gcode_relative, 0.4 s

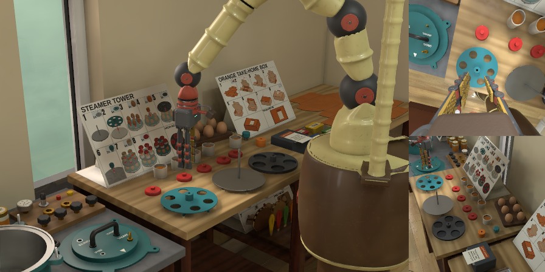R 549 104 161, 0 0 -100, -17 -99 0, 40. Base. Camera 75 1824 928, 22 -91 -36, -97 -24 0

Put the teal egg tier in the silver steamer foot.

G91 G1 X-0.4 Y-0.8 Z-32.3
